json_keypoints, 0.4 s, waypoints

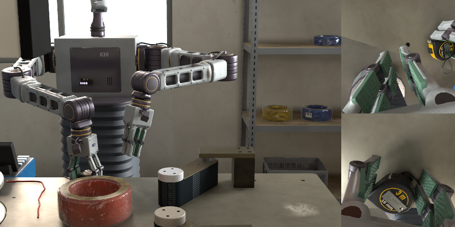R 677 53 21, -1 6 -100, -35 -93 -5, 68. L 597 192 95, 16 -21 -96, 60 -76 26, 18. Camera 2207 357 576, -98 -2 -22, -2 100 -1
{"right": {"points": [678.8, 46.4, 141.2, 692.6, 94.2, 23.5, 661.5, 12.5, 19.3]}, "left": {"points": [578.0, 217.5, 210.8, 608.2, 177.7, 100.1, 585.5, 206.4, 90.1]}}

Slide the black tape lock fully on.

{"right": {"points": [678.0, 45.7, 139.8, 697.3, 106.8, 23.0, 656.1, -1.2, 17.1]}, "left": {"points": [578.4, 216.8, 210.9, 608.1, 177.3, 99.8, 585.3, 206.1, 90.0]}}
